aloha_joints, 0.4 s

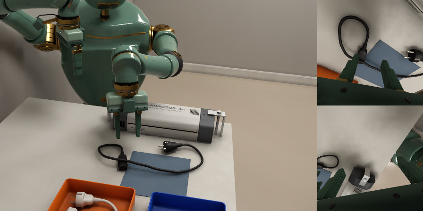R joints 152 24 -100 87 -97 123 -94, 538 -100 216, 0 0 -100, -91 -41 0, 110. L joints 112 2 -60 49 106 -130 -88, 733 69 83, 22 3 -98, -10 100 0, 46. Torso joints 103. Camera 1531 26 639, -86 14 -50, 13 99 6
[1.955, 0.035, -1.047, 0.853, 1.848, -2.264, -1.536, 0.42, 2.658, 0.412, -1.742, 1.516, -1.686, 2.140, -1.638, 1.00, 0.103]

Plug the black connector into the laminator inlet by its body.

[1.948, -0.006, -1.029, 0.796, 1.762, -2.186, -1.694, 0.42, 2.657, 0.413, -1.742, 1.517, -1.686, 2.139, -1.638, 1.00, 0.103]
